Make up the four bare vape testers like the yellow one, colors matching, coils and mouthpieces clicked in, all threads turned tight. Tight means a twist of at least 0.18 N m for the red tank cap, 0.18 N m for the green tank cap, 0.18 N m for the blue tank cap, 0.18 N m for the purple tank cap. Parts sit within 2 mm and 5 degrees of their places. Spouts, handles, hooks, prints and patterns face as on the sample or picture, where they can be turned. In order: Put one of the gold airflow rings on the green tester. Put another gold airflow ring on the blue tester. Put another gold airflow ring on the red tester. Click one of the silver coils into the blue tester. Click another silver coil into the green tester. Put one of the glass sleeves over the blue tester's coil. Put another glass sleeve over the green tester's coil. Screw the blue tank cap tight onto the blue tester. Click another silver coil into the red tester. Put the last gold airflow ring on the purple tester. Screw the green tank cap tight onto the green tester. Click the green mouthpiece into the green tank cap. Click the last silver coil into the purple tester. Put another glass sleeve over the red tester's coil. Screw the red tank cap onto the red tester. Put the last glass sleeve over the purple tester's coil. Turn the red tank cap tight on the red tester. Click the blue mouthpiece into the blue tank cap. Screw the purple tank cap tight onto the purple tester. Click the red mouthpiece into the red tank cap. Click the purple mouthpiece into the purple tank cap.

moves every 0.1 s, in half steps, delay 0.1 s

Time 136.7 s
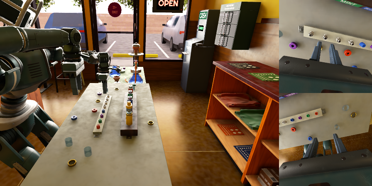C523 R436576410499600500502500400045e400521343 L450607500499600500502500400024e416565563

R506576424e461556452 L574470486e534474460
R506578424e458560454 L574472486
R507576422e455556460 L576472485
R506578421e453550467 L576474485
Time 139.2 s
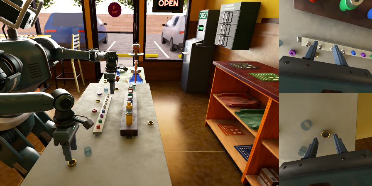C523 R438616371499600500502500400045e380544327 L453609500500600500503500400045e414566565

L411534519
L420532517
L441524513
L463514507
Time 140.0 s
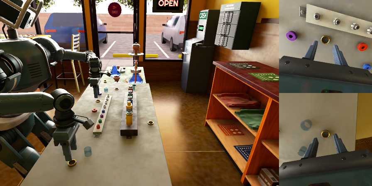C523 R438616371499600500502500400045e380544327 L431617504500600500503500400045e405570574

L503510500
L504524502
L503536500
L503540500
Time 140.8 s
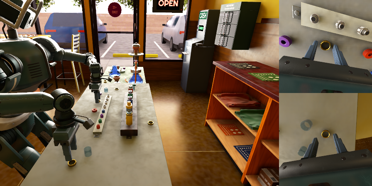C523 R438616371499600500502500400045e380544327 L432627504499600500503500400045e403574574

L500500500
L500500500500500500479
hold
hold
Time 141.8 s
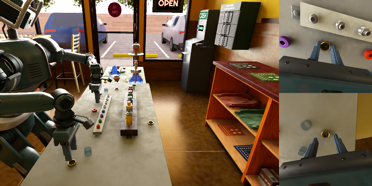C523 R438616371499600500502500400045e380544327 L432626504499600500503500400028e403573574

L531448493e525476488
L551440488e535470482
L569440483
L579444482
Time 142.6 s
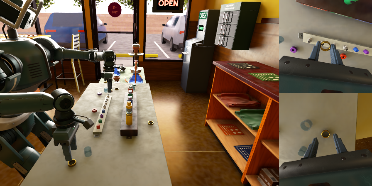C523 R438616371499600499502499400045e380544327 L458604498499600500503500400028e420563559

L590464480
L589470481
L581478482
L566488486
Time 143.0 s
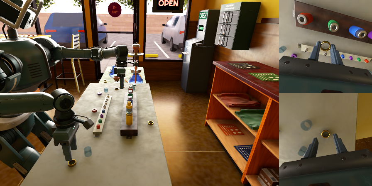C523 R438616371499600499502499400045e380544327 L477596494499600500503500400028e428557545

L544500492
L524508497
hold
hold
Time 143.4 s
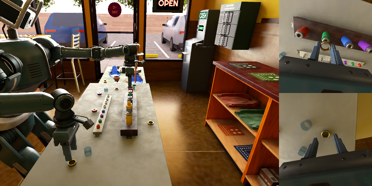C523 R438616371499600500502500400045e380544327 L486596492499600500503500400028e430556540

hold
hold
R497512500 L500510500
R494528500e496514496 L500518500
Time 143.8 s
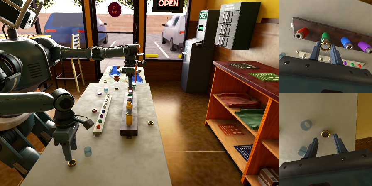C523 R438616371499600500502500400045e380544327 L486596492500600500503500400028e430556540

R494540500e501520499 L500522500
R497546500 L499522499e498502504
R500538500 L500518500e498500504
R499524501 L500514500
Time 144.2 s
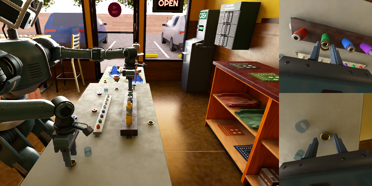C523 R437625371499600499502499400045e381547328 L486601492500600500503500400028e430557541

R499512501 L500516500
R500504500 L500518500
L500514500
L500510500
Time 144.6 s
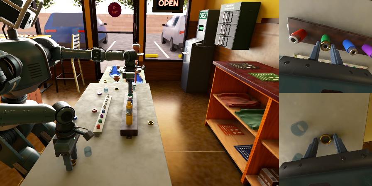C523 R437627371499600499502499400045e382547328 L486605492500600500503500400028e429559541

L500506500
hold
R500500500500500500479
hold
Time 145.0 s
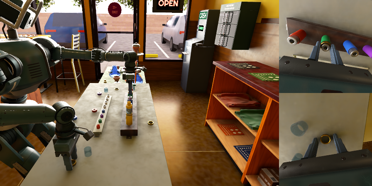C523 R437627371499600499502499400045e382547328 L486605492500600500503500400028e429560541

hold
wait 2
R500500500500500500491
hold
hold
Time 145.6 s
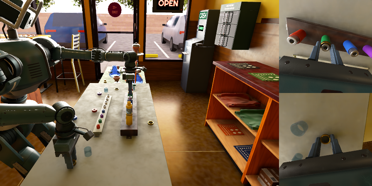C523 R437627371499600499502499400029e382547328 L486605492500600500503500400028e429560541

L500502500500500500511
hold
hold
hold
R501492501 L500494500
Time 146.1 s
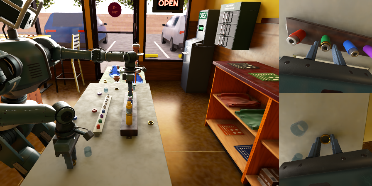C523 R437627371499600499502499400029e382548328 L486606492500600500503500400039e429560541

R501480501 L500488500
R508464514 L500476503
R518448538 L497466506
R530442559 L492464518500500500505
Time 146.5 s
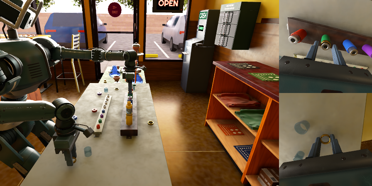C523 R438621373499600499502499400029e384546329 L486602492500600500503500400039e429558541

R537448575 L483474538
R542456584e579462541 L477486554
R544462590 L470498565
R546468591 L469504572
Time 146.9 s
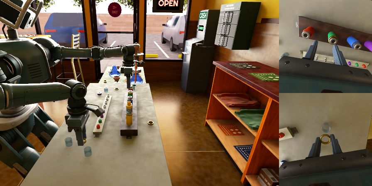C523 R447610390499600499502499400029e401538337 L482597501500600500503500400044e425558551

R546474591 L467510574
R546476591 L466514572e458502563
R544478592 L467518571
R546480594 L469518572
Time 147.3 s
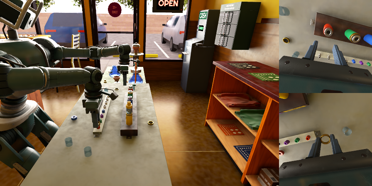C523 R457604410499600499502499400029e417534353 L474600517500600500503500400044e416559565

R547482593e557486583 L467520571
R547482593e550484587 L469522570
R547484593 L469524570
R547486593 L469526570
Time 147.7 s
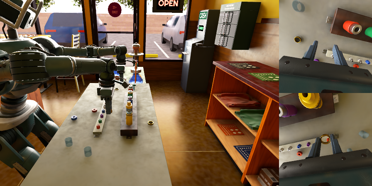C523 R468600430499600499502499400029e429532372 L467604533500600500503500400044e405560576

R547486593 L469524570
R546486594 L469528570
R546488594 L469530567
R546488591 L472530561
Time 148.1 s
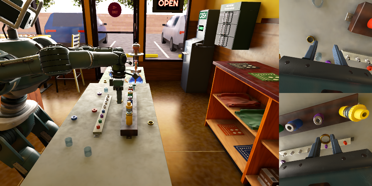C523 R478597450499600499502499400029e435534394 L461610548500600500503500400044e393561584

R543490585 L477530551
R537492569 L484526536
R526496546 L491520522
R515498525 L495512510
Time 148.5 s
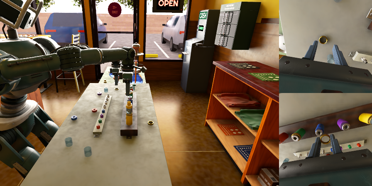C523 R486595467499600499502499400029e435537415 L456616558500600500503500400044e387561587

hold
hold
R501500499
hold
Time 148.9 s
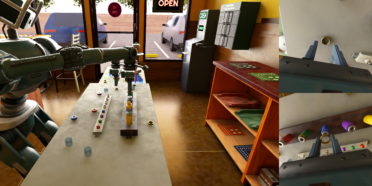C523 R487595469499600500502500400029e435538416 L456617558500600500503500400044e387561587

L500500500
R500506500 L500506500
R500516500 L500518500
R500524500 L499530499
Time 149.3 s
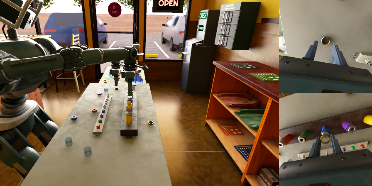C523 R487597469500600500502500400029e435539416 L456619558500600500503500400044e387561587

R500526500 L499538499
R500522500 L500536500
R500518500 L500528500
R500516500 L500516500
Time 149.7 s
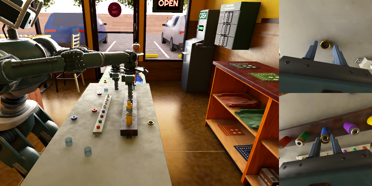C523 R487602469500600499502499400029e435541416 L456626558500600500503500400044e387564586

R499516499 L500506500
R500520500
R501516499
R500508500
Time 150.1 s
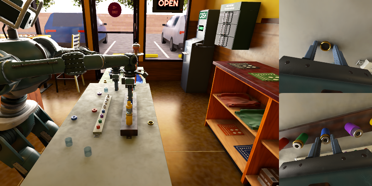C523 R487605469499600499502499400029e435543416 L456627558500600500503500400044e387564586

hold
hold
L500500500499500499479
hold
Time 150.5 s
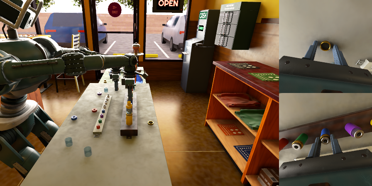C523 R487605469500600499502499400029e435543416 L456627558500600500503500400038e387564586

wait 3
L500500500500500500492
hold
hold
R500500500500500500511
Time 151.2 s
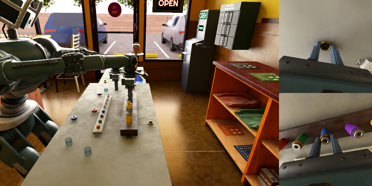C523 R487605469500600499502499400029e435543416 L456627558500600499503499400028e387564587

hold
hold
hold
R500494500 L501494499
R500484500 L506482495
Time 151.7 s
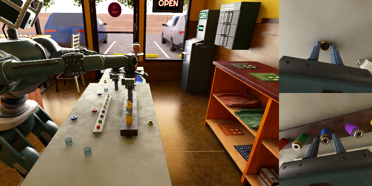C523 R487605469500600499502499400040e435543416 L456627558500600499503499400028e387564587

R497472500 L515464478
R490460501 L527450456
R470466503500500500489 L541442438e556490473
R446486506e501470466 L548440428
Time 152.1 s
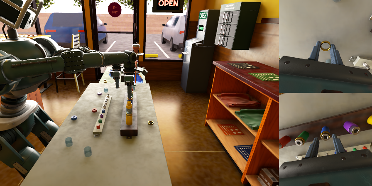C523 R486599469500600499502499400040e435538414 L460618551501600499503499400028e394562583

R427508510e500474462 L550440424
R417524511 L550444421
R415536511 L551448420
R416540509 L553450419
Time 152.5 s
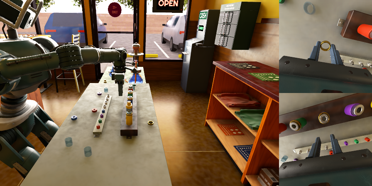C523 R470601472500600499502499400029e435534406 L471606535500600499503499400028e409560572

R422542510 L553454421
R430540510 L550460424
R443534509 L542474437
R462524506 L529492457
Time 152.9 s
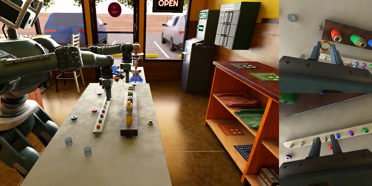C523 R454610474500600499502499400029e436536405 L482596518500600499503499400028e422557557

R480512502 L515502478
R493504501 L506504492
hold
hold
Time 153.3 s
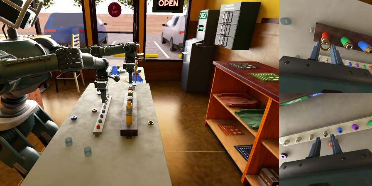C523 R450612475500600499502499400029e436536405 L485596514500600499503499400028e424556554

hold
R500512500 L500508500
R500526500 L499518499
R501538501 L500522500
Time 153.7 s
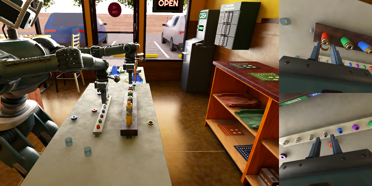C523 R450615475500600499502499400029e436538405 L485598513500600499503499400028e423557555

R501540501 L500520500
R500534500 L499518501
R500524500 L500516500
R500512500 L500516500
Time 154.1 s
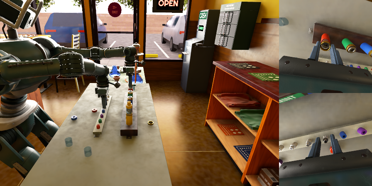C523 R450622475500600499502499400029e437542406 L485602514500600499503499400028e423559555

L500518500
L500514500
L500510500
L500506500
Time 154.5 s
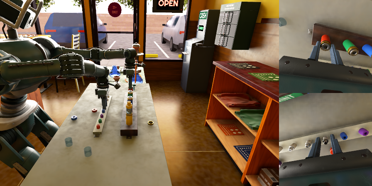C523 R450623475500600499502499400029e437542406 L485605514500600499503499400028e423561555

hold
R500500500500500500471
hold
hold
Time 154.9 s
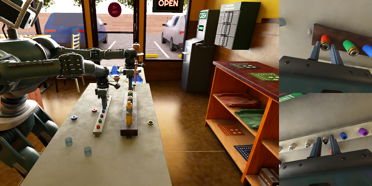C523 R450623475500600499502499400015e437542406 L485605514500600499503499400028e423561555

hold
hold
hold
L500502500501500501511
hold
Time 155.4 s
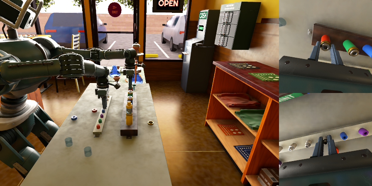C523 R450623475500600499502499400013e437542406 L485605514500600500503500400033e423561555

L500500500500500500500
hold
R500492500500504500500 L500492500
R500478500500514500500 L500480500
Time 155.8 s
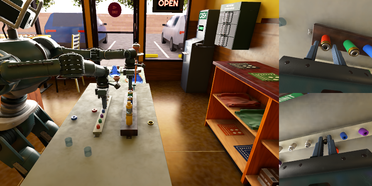C523 R450622475500600499501499400013e437542406 L485605514500600500503500400039e423561555

R511460498500520500500 L489472500e498480510
R533446494500522500500e496468496 L469472499e486488524
R557436491500524500500 L443484501500500500489e474498540
R574434492500524500500 L418504499e463512551
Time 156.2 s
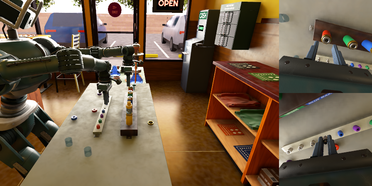C523 R457611474500600499484499401013e436536405 L478600513500600500503500400034e420558560

R585436489500524500500 L404522502e454520556
R590438488500522500500 L401530502
R590446488500522500500 L407536499
R588454489499522499500 L414540498
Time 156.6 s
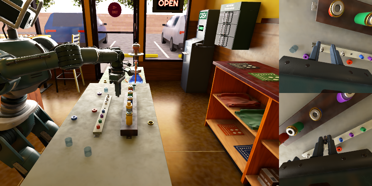C523 R476598471499600500468499405013e435534409 L457605514501600500503500400028e410563571

R575470490499524499500 L434538499
R551490494500524497500 L459532500
R528502495500518497500 L482522501
R511504498 L494510500
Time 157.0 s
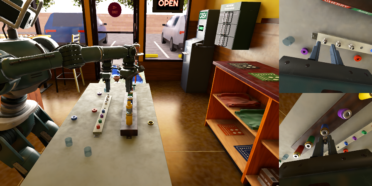C523 R487594469500600499453500412013e435536416 L447612514500600500503500400028e405566575

hold
R500502500500500500500
R500500500
hold
R500504500 L500506500
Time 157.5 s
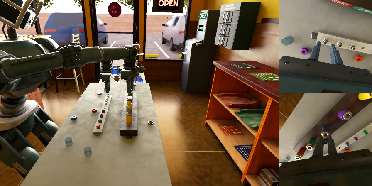C523 R488594469500600499452499412013e434536417 L447612514500600500503500400028e405566575

R500510500 L500518500
R500516500 L500530500
R500518500 L500540500
R500518500 L500540500
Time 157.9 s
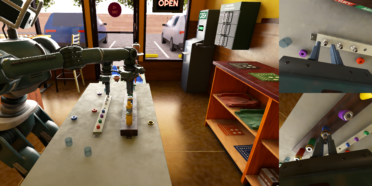C523 R487597469500600499452499412013e435537416 L447618513500600500503500400028e404568575

R500518500 L501528501
R500522500 L500516500500500500471
R499526499
R500536500
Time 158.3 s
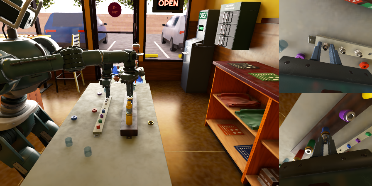C523 R487601469500600499452500412013e435539416 L447623514500600500503500400015e404570574

R500536500
R500544500
R500546500
R500542500
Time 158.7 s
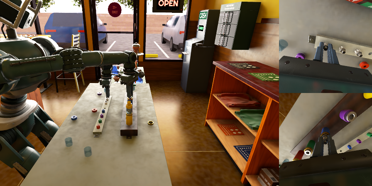C523 R487601469501600500452500412013e435540416 L447622513501600500503500400013e404570574

R500532500
R500518500
R500502500
R500494500
R500492500500500503500
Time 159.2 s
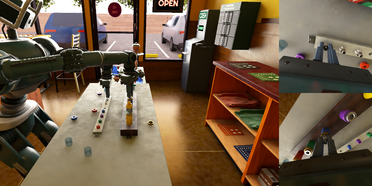C523 R487601469501600500452500412013e435539416 L447623513500600500503500400013e404570574

hold
hold
R500492500500500500511
hold
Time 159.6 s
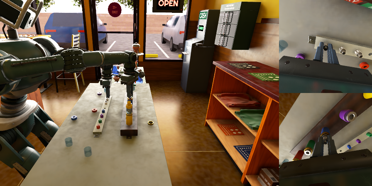C523 R487601469500600500452500412015e435539416 L447622514500600500503500400013e404570574

hold
L500502500
R500500500 L500500500
R500488500499494501500 L500494500500506500500
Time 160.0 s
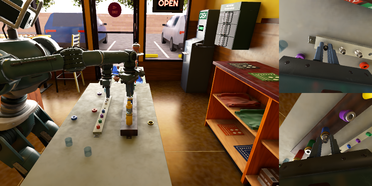C523 R488600469500600500452500412024e435539416 L447623514500600500503500400013e404570574

R499474499500490500500 L500484500500512500500
R492460491500488500500 L506472497500516500500
R482456478500488500518 L513462493500516500500
R464472455500488500500 L526458484500514500500
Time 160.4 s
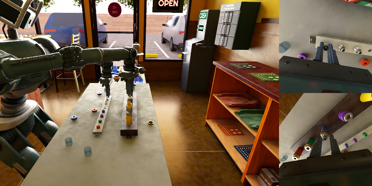C523 R486593468500600499458499409024e435534412 L448618513500600500494500400013e405568574

R443492433500488500500 L541454476500514500500e536476475
R434508422501488501500e490472386 L551454470500516500500e545476464
R431518419500488503500 L555456468500516500500
R430524421499488501500 L558458468500516500500
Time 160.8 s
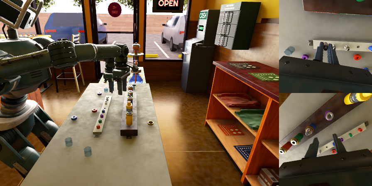C523 R474592454500600500467500406042e433528389 L457608508500600500482500402013e414563566

R431526419500488500500 L559460467500516500500
R431528419501488501500 L559462467501514499500
R431530419500488503500 L559464467500514497500
R432532421499488501500 L559466467499516499500
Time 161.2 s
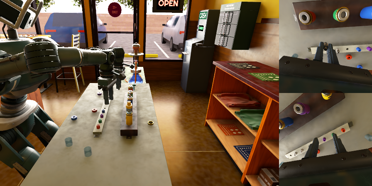C523 R459598437500600500476500403042e426529368 L470600501499600500471500404013e423559555

R432532421499490501500e455508422 L559470467500516500500
R432532421499490501500e448510420 L554478470501514499500
R432532424500488500500e444516424 L545486475501514499500
R432534424499488501500 L530498483499516499500
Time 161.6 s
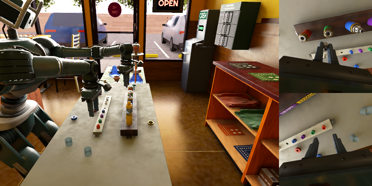C523 R444605419500600500484500401042e415532351 L482594494499600500461500408013e429554542

R434534422499488501500 L516506491499514499500
R438532427499488501500 L506506497500508500500
R442530434500488500500 L501502499
R458524452499488501500
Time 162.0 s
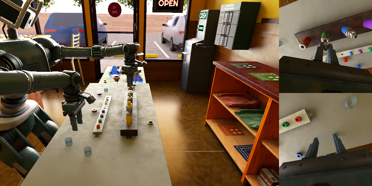C523 R430612403500600499493499400042e399539336 L486594492499600500453499412013e430554540

R474514469499488501500
R488506487
hold
hold
